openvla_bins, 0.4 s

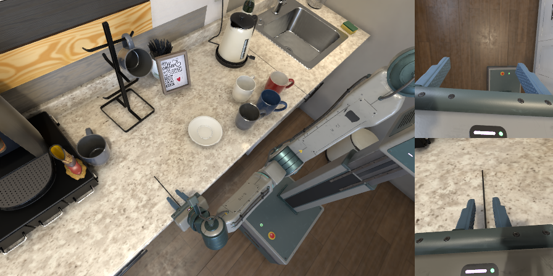R -115 206 748, -65 -29 71, 71 -57 42, 28. L 633 533 307, -45 57 69, -62 -76 22, 110. Camera 809, 15 -46 -87

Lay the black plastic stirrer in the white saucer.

115 125 145 128 128 128 65 128 128 128 128 128 128 255
